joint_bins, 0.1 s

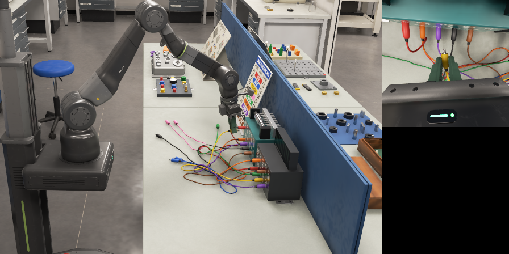R joints -18 46 75 -1 48 6, 650 123 972, 18 4 -98, 23 -97 0, 12. Torso joints 507. Base. Camera 421 -1662 1786, 3 91 -41, 100 -2 3

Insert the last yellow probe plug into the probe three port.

128 135 120 126 131 137 0 128 128 128 128
